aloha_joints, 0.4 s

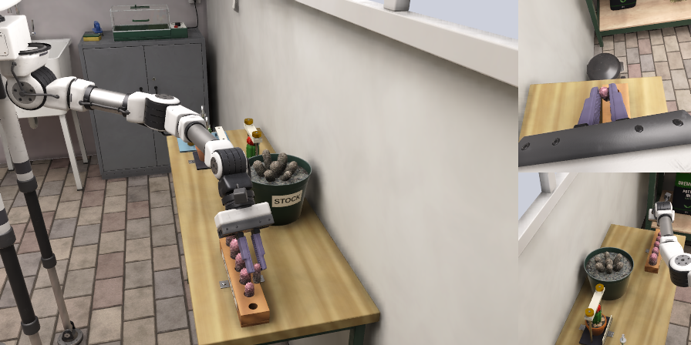R joints 13 79 85 63 97 47 7, 727 -603 860, 11 -67 -73, -99 -16 0, 15. Torso joints 615. Camera 564 -1343 1455, 20 87 -45, 97 -22 0
[0.223, 1.387, 1.482, 1.101, 1.689, 0.817, 0.125, 0.14, 0.615]

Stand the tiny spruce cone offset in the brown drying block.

[0.259, 1.327, 1.484, 1.054, 1.689, 0.741, 0.193, 0.12, 0.615]
